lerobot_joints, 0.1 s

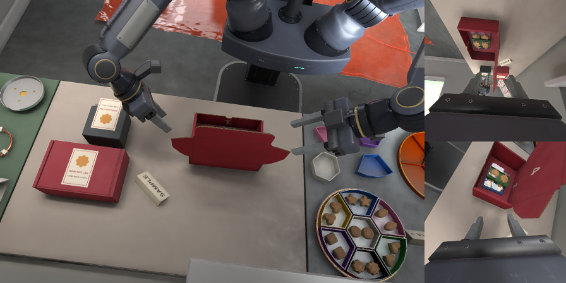R joints 7 44 -34 67 36 82 14, 542 -337 138, 5 56 -83, 81 46 35, 55. L joints -10 42 3 70 25 61 95, 580 -5 253, 6 -70 -71, 100 9 0, 60. Torso joints 384. Base. Camera 896 -189 811, -43 -1 -90, -17 98 7
{"right_j1.pos": 6.9, "right_j2.pos": 44.4, "right_j3.pos": -33.5, "right_j4.pos": 67.2, "right_j5.pos": 36.1, "right_j6.pos": 81.7, "right_j7.pos": 13.5, "right_grip.pos": 50, "left_j1.pos": -9.8, "left_j2.pos": 41.5, "left_j3.pos": 2.8, "left_j4.pos": 70.3, "left_j5.pos": 24.8, "left_j6.pos": 61.4, "left_j7.pos": 95.2, "left_grip.pos": 55, "t1.pos": 384.3, "forward.pos": 0.0, "left.pos": 0.0, "turn_left.pos": 0.0}

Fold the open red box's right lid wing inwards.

{"right_j1.pos": 11.6, "right_j2.pos": 48.6, "right_j3.pos": -32.1, "right_j4.pos": 59.1, "right_j5.pos": 41.2, "right_j6.pos": 86.8, "right_j7.pos": 21.0, "right_grip.pos": 50, "left_j1.pos": -9.8, "left_j2.pos": 41.5, "left_j3.pos": 2.8, "left_j4.pos": 70.3, "left_j5.pos": 24.8, "left_j6.pos": 61.5, "left_j7.pos": 95.2, "left_grip.pos": 55, "t1.pos": 384.3, "forward.pos": 0.1, "left.pos": -0.1, "turn_left.pos": 0.0}
